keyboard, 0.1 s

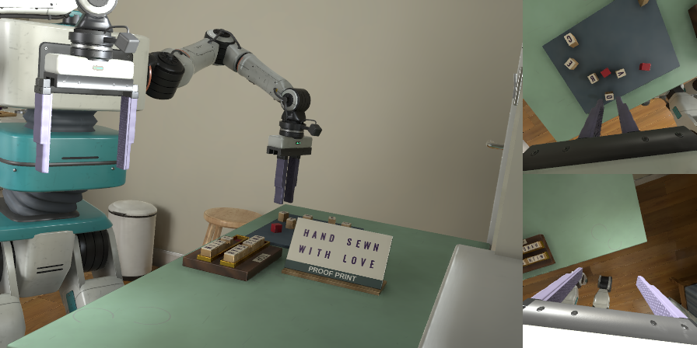R -262 191 1004, 0 100 0, -73 0 -68, 128. L 98 350 1643, 0 100 0, -67 0 -75, 30. Base. Camera 418, 2 17 98, 99 -11 0

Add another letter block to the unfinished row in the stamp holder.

L> f4 w1
